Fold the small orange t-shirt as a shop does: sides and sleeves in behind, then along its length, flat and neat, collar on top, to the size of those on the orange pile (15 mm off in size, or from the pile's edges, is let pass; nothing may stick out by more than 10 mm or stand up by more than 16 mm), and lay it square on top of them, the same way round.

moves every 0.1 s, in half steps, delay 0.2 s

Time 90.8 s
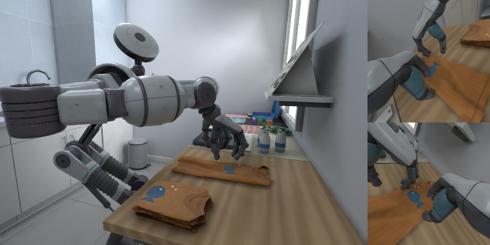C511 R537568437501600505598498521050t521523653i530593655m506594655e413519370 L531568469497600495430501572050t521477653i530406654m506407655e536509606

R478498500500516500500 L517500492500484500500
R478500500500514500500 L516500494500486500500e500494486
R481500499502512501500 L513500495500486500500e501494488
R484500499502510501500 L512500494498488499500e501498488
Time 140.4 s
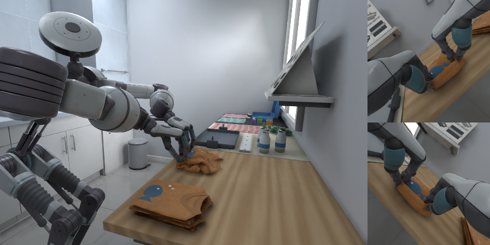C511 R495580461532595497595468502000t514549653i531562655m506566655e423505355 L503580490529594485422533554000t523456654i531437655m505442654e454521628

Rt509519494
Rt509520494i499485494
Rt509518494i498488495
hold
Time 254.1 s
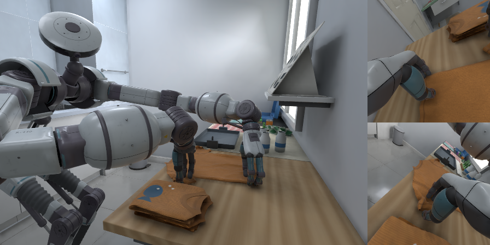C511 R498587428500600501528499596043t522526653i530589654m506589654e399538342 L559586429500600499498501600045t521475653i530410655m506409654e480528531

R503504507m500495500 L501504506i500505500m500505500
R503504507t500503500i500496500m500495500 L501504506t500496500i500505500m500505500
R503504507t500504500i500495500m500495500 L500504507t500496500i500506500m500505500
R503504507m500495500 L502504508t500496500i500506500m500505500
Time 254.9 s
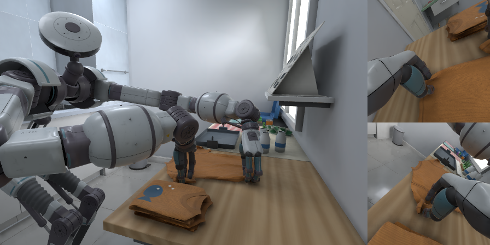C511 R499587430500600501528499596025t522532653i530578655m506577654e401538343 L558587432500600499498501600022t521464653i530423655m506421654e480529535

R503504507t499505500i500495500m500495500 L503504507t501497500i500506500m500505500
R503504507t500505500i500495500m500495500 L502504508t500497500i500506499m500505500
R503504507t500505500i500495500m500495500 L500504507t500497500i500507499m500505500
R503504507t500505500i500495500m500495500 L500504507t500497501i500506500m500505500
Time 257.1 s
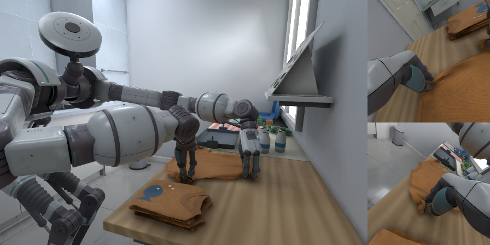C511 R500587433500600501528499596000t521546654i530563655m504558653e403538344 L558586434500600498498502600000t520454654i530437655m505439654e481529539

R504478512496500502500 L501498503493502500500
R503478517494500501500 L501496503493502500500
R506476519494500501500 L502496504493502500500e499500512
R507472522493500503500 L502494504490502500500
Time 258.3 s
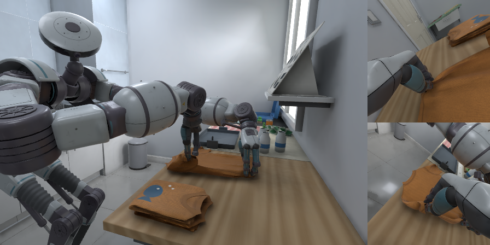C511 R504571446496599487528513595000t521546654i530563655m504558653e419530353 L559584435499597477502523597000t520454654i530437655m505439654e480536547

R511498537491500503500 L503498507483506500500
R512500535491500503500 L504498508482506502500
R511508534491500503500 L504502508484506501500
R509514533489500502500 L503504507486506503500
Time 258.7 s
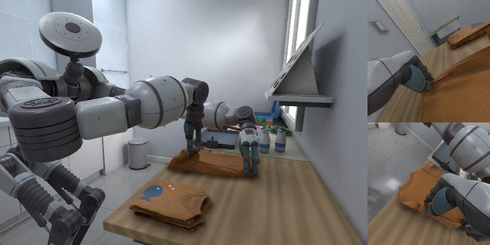C511 R506570454494598480528521594000t521546654i530563655m504558653e428527360 L560583437498593465507536593000t520454654i530437655m505439654e479542548

R507518532489500502500 L501502506486504503500
R507520529491500503500 L503502507487504501500
R508520527491500503500 L503502507489506502500
R509520523492500502500 L502502504490506500500
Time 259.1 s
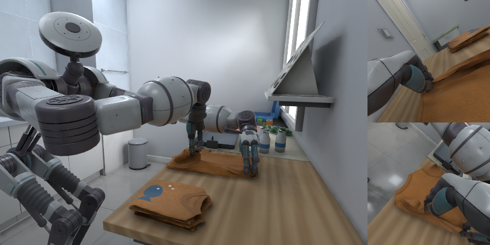C511 R508572461492596472527529592000t521546654i530563655m504558653e435526367 L560583438495589454510546588000t520454654i530438655m505439654e478546547

R505520521492500502500 L502502504492504502500
R505520518492500502500 L502502504492504502500
R505518518492500502500e517492521 L501502503492504502500
R504518515494500501500 L502504504494502501500
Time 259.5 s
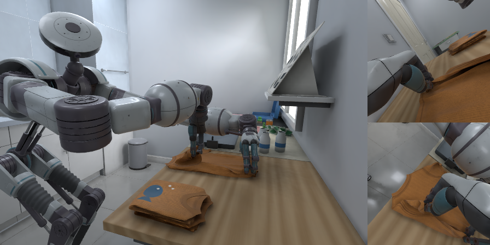C511 R509577465490594466527535590000t521546654i530563655m504558653e440527373 L561583439492585448513553584000t520453654i530438655m505439654e477547545

R504514512494500501500 L501502506494502501500
R503514509496500502500 L501502503494504501500
R503512509496500502500 L502502501
R501508506 L502500501497502501500
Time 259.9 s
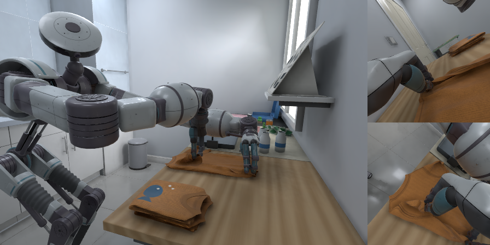C511 R510580468489592461527540588000t521546654i530563655m504558653e443526378 L561584439490582444514557581000t520453654i530438655m505439654e477548543

R501504503
hold
hold
hold
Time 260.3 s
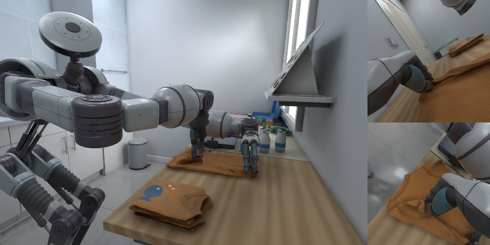C511 R511582470488591460526542587000t521546654i530563655m504558653e445526380 L561584440489581442515559579000t520453654i530438655m505439654e477547541

R499500502
R499498504 L500500500500498500500
R500498507 L501500503
R500498510 L499500504500496500500
R499500512 L501498503
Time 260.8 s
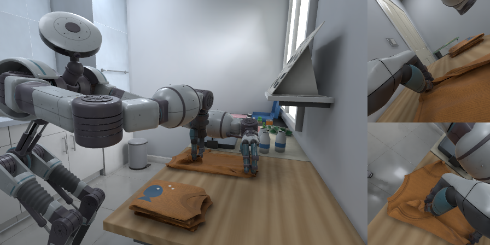C511 R511582470488591460526542587000t521546654i530563655m504558653e445526380 L561584440489581442514559580000t520453654i530438655m505439654e477548541

R499500512 L501500503500498500500
R502500508 L502500501500498500500
R501500506 L501502503500498500500
hold
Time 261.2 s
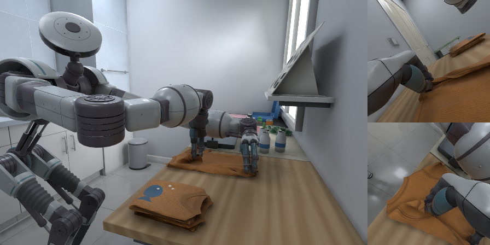C511 R511582473488591460526542587000t521546654i530563655m504558653e446526381 L561583440491581442513559580000t520453654i530438655m505439654e477549544

hold
hold
hold
R500498500503500499500t505536484m503492495 L498496499504496501500t505464484i498524489m502510494e503494517
R500498500506500499500t503525490i498486494m502499498 L498494499510494500500t504475490i498513494m501503497e505490525
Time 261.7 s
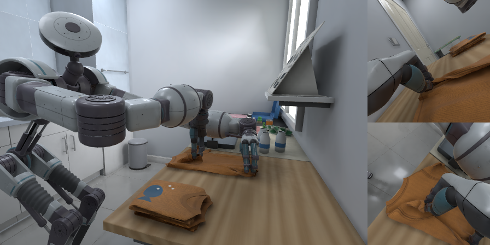C511 R511582473488591460526542587000t521546654i530563655m504558653e446526382 L562584441491581442513559580000t520453654i530438655m505439654e476550545

R498498499507500497500t501503497i499506500m501514501 L500490500511494498500t502497497i500492501m500488500
R497500501507500497500t501488499i500518500m500524502 L500494500511494498500t501513499i500482500m499483500
R500500500507500497500t501484500i501520499m501521501 L500494500511494498500t502517500i501480500m500485500
R500500500508500498500t501483501i501519499m501515500 L502496501513494499500t501518501i500481499m500485500
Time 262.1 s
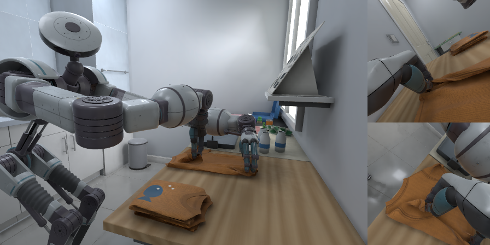C511 R511581473489592463527538588000t520547652i529566655m505566653e445527380 L562583441494585447510553584000t520452652i529433655m506432654e477548548

R500498500512500496500t500493501i500508500m500505500 L501496503517494500500t500507500i500492499m500492500
R499498502515500496500i500501500 L500496500520492499500t500501500i500499499
R497502501518500495500t500501500 L500498500523492499500i500502500
R496502502519500494500 L500498500523492499500
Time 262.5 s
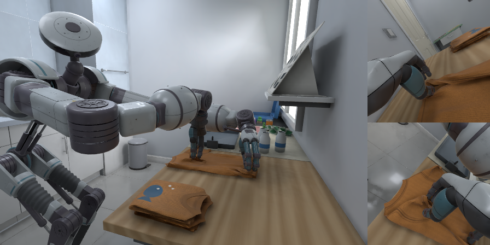C511 R511581474491595470527531591034t522531653i530586655m506585654e443529378 L562582441496590457506544590034t521469653i530414654m506415654e478545552

R496502502519500494500 L501500503523492499500
R497502505518500495500 L501498503523492499500
R499502504518500495500 L501500506523492499500e510460500
R500504507515502496500 L502498504520494499500
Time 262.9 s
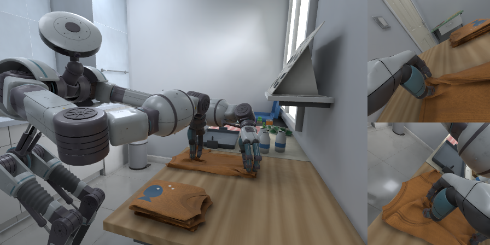C511 R510582475495598483528518594032t522532653i530584654m506585655e438534373 L562582442499596472501528596032t521468653i530416654m506415654e479539553

R502502511513502495500e488510489 L503500507517494500500
R501502516512502496500 L503502509516496501500
R502502521509502497500 L504502515513496502500
R504502522509502497500 L504502515513496502500
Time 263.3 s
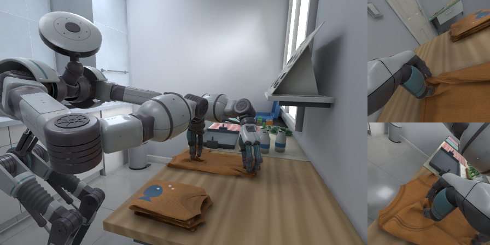C511 R510582477498600494529506595032t522532653i530584654m506585655e435538370 L562583444501599486496514599032t521468653i530416654m506415654e481532552

R504502522511502495500 L503504517514496500500
R504504519511502498500 L504500515514496500500
R504502519511502498500 L503500517514496500500
R506500519509502497500 L501500516512496501500
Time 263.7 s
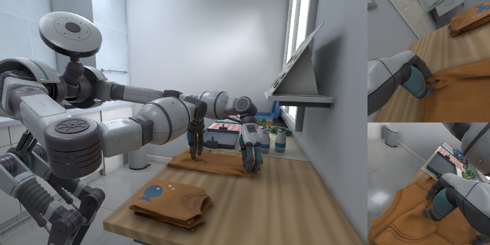C511 R511583482501600501531499595032t522532653i530584654m506585655e434541370 L563583448500600496493504600032t521468653i530416654m506415654e482529551

R504500519505504496500 L502500518507498500500
R504500519501504498500 L501498520
R505498518500504500500 L500498522
R504496512500504500500 L497496525
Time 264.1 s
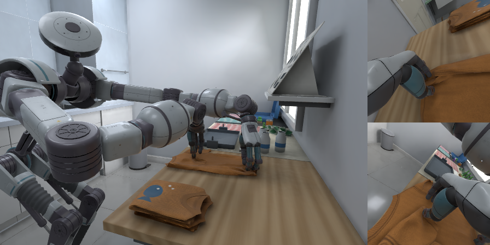C511 R512583487502600506533493594032t522532653i530584654m506585655e434544371 L564583452500600503491497600032t521468653i530416654m506415654e482526551

R503492502500506500500 L497492529499502502500
R503484495499508502500 L492486533497504501500e499494540
R502472487497508501500 L490480539496504499500e498492552
R501464481497506501500 L487474544494504501500
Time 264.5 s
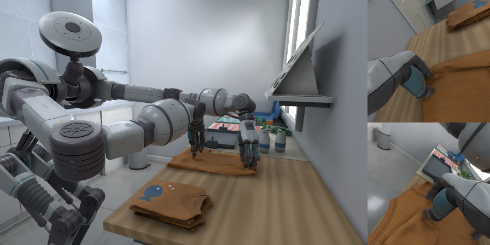C511 R513581488502600506537493593032t522532653i530584654m506585655e435543372 L563582457500600503492497600032t521468653i530416654m506415654e482526557

R501458474497506501500e494470484 L485470550494506501500
R502458470499508502500e492466480 L482468551494506501500
R503460468499508502500e491472482 L481468552494506501500
R502466465497508501500 L483474554494506501500
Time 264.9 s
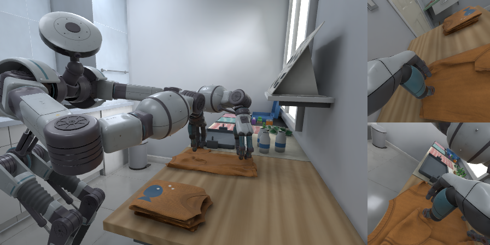C511 R513574484502600504541495591032t522532653i530584654m506585655e435539370 L560576467500600499496501600032t521468653i530416654m506415654e481525568

R505470455497508501500 L484476555497506501500
R507472444498508503500 L481480555499508502500
R508474435499508502500 L481478555499510502500
R509476424497510501500 L482480558497510501500e486494549
